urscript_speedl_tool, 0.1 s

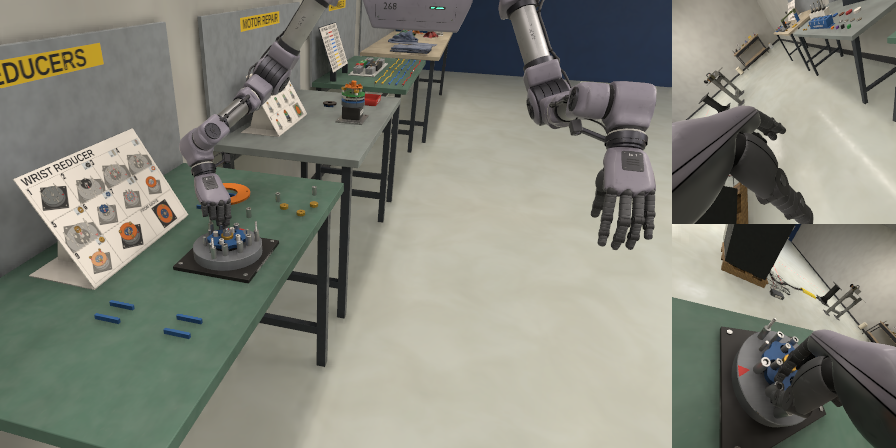R -297 620 1182, -2 100 -2, 57 -1 -82, 3, tips 16 32 125, 21 56 125, 5 45 63, -12 43 56, -28 41 51. L 487 392 776, 0 100 0, 25 0 97, 96, tips 15 12 123, 26 -105 124, 5 -106 125, -16 -106 122, -40 -102 103. Base. Camera 692, 1 46 89, 100 -3 0

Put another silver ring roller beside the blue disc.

speedl(in_tool([0.000, 0.000, 0.000, 0.00, 0.00, 0.00]), a=5) # right
rq_move(248) # right
set_thumb([-0.005, -0.036, 0.010]) # right
set_index([0.000, 0.030, 0.010]) # right
set_middle([0.000, 0.000, 0.000]) # right
set_ring([0.000, 0.000, 0.000]) # right
set_little([0.000, 0.000, 0.000]) # right
speedl(in_tool([0.000, 0.000, 0.000, 0.00, 0.00, 0.00]), a=5) # left
rq_move(0) # left
set_thumb([0.000, 0.000, 0.000]) # left
set_index([0.000, 0.000, 0.000]) # left
set_middle([0.000, 0.000, 0.000]) # left
set_ring([0.000, 0.000, 0.000]) # left
set_little([0.000, 0.000, 0.000]) # left
set_base([0.000, 0.000, 0.00])
